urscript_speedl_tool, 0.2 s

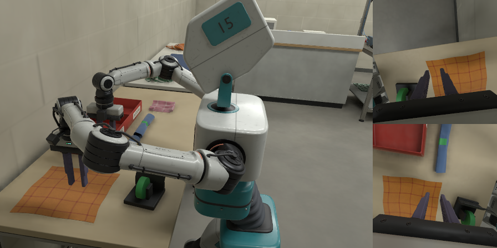R -283 615 1109, 1 100 0, 99 -1 -15, 34. L -321 615 854, 1 100 0, -99 1 15, 34. Base. Camera 770, 2 42 91, 100 -5 0

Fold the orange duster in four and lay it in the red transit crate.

speedl(in_tool([0.015, -0.158, 0.103, 0.00, 0.00, 0.00]), a=5) # right
rq_move(187) # right
speedl(in_tool([-0.002, 0.155, 0.103, 0.00, 0.00, 0.00]), a=5) # left
rq_move(187) # left
set_base([0.000, 0.000, 0.00])
